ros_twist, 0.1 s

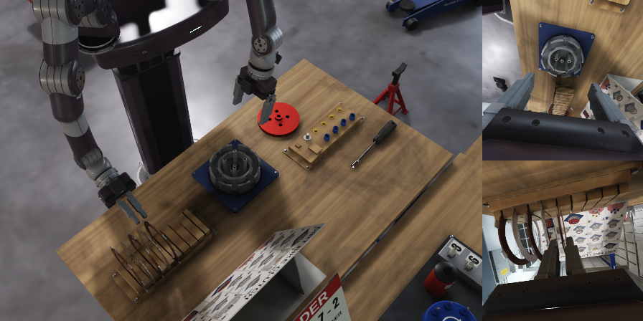R 466 -329 967, 91 17 -38, -18 98 1, 15. L 425 73 1110, 5 -27 -96, 98 19 0, 94. Base. Camera 1175 -439 2173, -48 30 -82, 56 83 -2

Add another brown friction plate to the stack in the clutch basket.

right_twist: {linear: {x: 0.038, y: 0.007, z: -0.013}, angular: {x: 0.02, y: 0.00, z: 0.01}}
right_gripper: {position: 0.012}
left_twist: {linear: {x: 0.000, y: 0.000, z: 0.000}, angular: {x: 0.00, y: 0.00, z: 0.00}}
left_gripper: {position: 0.094}
cmd_vel: {linear: {x: 0.000, y: 0.000}, angular: {z: 0.00}}
